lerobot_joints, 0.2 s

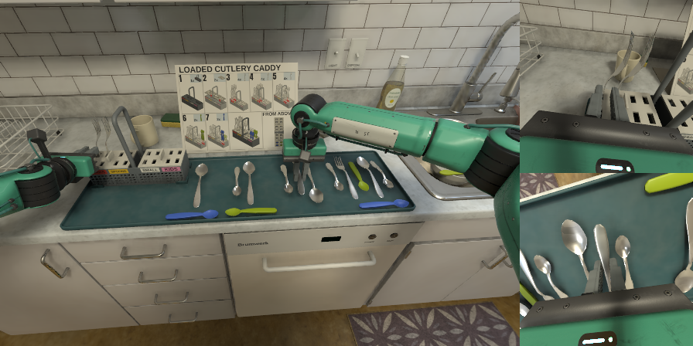R joints 88 31 -92 85 -92 87 -124, 664 -153 963, 0 0 -100, 4 100 0, 12. L joints 91 71 -108 104 -2 -34 -87, 727 449 1034, 96 3 -27, 1 -100 -8, 14. Torso joints 646. Base. Head -3 41. Camera 141 -4 1445, 75 -4 -66, -6 -100 0
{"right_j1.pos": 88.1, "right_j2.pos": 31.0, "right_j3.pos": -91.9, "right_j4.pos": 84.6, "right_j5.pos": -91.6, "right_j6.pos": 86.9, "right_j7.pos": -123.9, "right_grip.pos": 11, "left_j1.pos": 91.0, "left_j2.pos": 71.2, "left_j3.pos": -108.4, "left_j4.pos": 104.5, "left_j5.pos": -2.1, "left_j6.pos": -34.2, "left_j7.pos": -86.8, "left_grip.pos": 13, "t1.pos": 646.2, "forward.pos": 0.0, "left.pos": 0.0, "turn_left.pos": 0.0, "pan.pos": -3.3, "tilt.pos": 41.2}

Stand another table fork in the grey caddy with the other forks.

{"right_j1.pos": 90.3, "right_j2.pos": 28.2, "right_j3.pos": -90.3, "right_j4.pos": 83.7, "right_j5.pos": -89.5, "right_j6.pos": 89.5, "right_j7.pos": -108.7, "right_grip.pos": 2, "left_j1.pos": 92.3, "left_j2.pos": 77.2, "left_j3.pos": -108.4, "left_j4.pos": 113.7, "left_j5.pos": -2.1, "left_j6.pos": -37.2, "left_j7.pos": -90.8, "left_grip.pos": 13, "t1.pos": 646.1, "forward.pos": -0.1, "left.pos": 0.1, "turn_left.pos": 0.0, "pan.pos": -3.2, "tilt.pos": 41.2}
